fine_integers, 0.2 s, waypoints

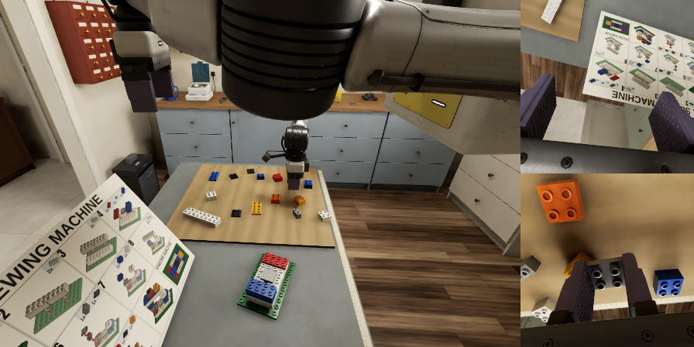R 296 -239 68, 1 0 -100, -7 -100 0, 31. L 614 49 442, 0 0 -100, 0 100 0, 94. Base. Camera 437 516 549, -3 -86 -50, -100 3 0
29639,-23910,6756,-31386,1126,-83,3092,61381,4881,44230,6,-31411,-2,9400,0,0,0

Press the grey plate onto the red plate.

32954,-14010,8756,-31338,2087,-90,136,61390,4904,44318,7,-31412,-2,9400,61,-10,7
